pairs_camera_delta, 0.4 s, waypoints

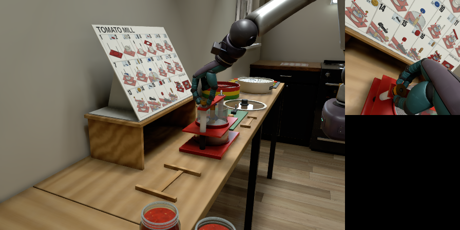R 102 -47 890, 0 96 27, -78 -17 60, 19, tips 16 29 124, 24 63 125, 7 64 125, -10 43 56, -22 42 51. Base. Camera 395, 0 -96 -29

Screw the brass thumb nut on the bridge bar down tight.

position x=-1 y=+0 z=+1 rotation rx=+0.8 ry=+55.2 rz=+16.7 grip=-15 thumb thumb_x=+2 thumb_y=+17 thumb_z=-5 index index_x=-1 index_y=-5 index_z=-2 middle middle_x=-1 middle_y=-7 middle_z=-2 ring ring_x=+0 ring_y=+0 ring_z=+0 little little_x=+1 little_y=-1 little_z=+0 | base forward=+0 left=+0 turn_left=+0.0
